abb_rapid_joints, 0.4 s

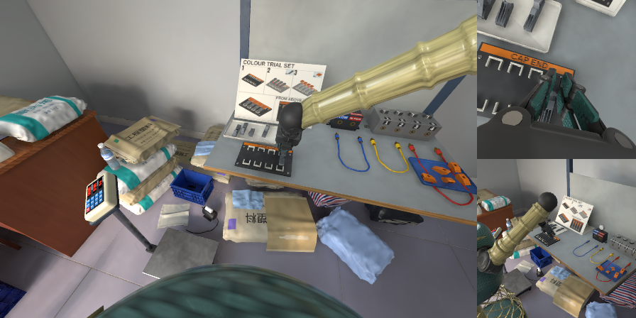R joints 135 20 42 121 79 47 100, 712 -36 74, 51 -1 -86, -3 -100 -1, 14. Torso joints 514. Head 13 45. Camera 130 19 545, 69 16 -70, 23 -97 0
MoveAbsJ [134.8,20.3,42.0,120.8,79.2,47.0,100.3], vmax, fine, tool0;
g_MoveTo 14.1;
Set_torso [513.9];
Set_head [13.3,44.6];

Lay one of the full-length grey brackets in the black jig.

MoveAbsJ [133.3,19.5,41.6,120.6,77.1,46.9,102.6], vmax, fine, tool0;
g_MoveTo 0.0;
